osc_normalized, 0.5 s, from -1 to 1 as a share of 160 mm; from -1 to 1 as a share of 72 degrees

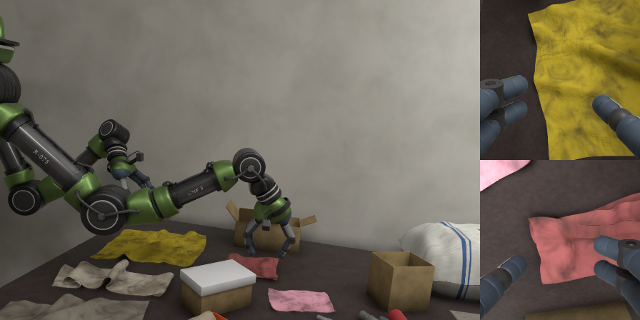R 688 -504 79, 12 20 -97, -74 67 5, 55, tips 0 -36 146, 12 36 146, -12 36 147. L 504 -94 120, 51 -35 -79, -72 -67 -17, 54, tips 0 36 146, 12 -35 147, -12 -35 147. Camera 80 -1264 444, 55 83 -14, 84 -54 8

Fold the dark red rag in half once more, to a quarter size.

[-0.094, 0.364, -0.236, -0.113, 0.069, 0.009, 0.42, 0.000, 0.040, -0.005, 0.000, -0.029, -0.002, 0.000, -0.029, -0.002, 0.000, 0.000, 0.000, 0.000, 0.000, 0.000, 0.13, 0.000, 0.000, 0.000, 0.000, 0.000, 0.000, 0.000, 0.000, 0.000]
